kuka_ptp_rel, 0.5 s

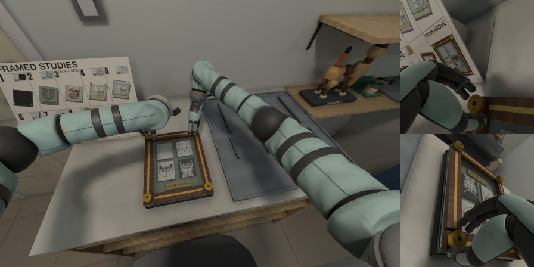R joints 78 21 -44 42 148 -142 -58, 538 -90 61, 0 0 -100, -86 51 0, 33, tips 13 17 105, 20 61 105, 5 62 106. L joints 83 34 -75 94 95 -130 165, 539 89 62, 0 0 -100, -72 -69 0, 32, tips 13 -17 104, 20 -62 105, 6 -61 105. Torso joints 241. Base. Head -12 42. Camera 142 -17 512, 63 -15 -76, -20 -98 3

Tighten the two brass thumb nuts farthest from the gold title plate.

R: PTP_REL {A1 -0.92, A2 0.27, A3 0.64, A4 0.61, A5 -2.35, A6 2.91, A7 0.88}
R: GRIP(4.7)
R: SET_thumb({thumb_x 0.0, thumb_y 9.5, thumb_z 0.0})
R: SET_index({index_x 0.0, index_y -9.1, index_z -0.1})
R: SET_middle({middle_x 0.0, middle_y -11.5, middle_z 0.0})
L: PTP_REL {A1 -1.59, A2 0.84, A3 0.92, A4 1.08, A5 -3.10, A6 2.22, A7 -3.94}
L: GRIP(4.4)
L: SET_thumb({thumb_x -1.0, thumb_y -8.3, thumb_z 0.0})
L: SET_index({index_x 0.0, index_y 9.7, index_z 0.1})
L: SET_middle({middle_x 0.0, middle_y 11.6, middle_z 0.1})
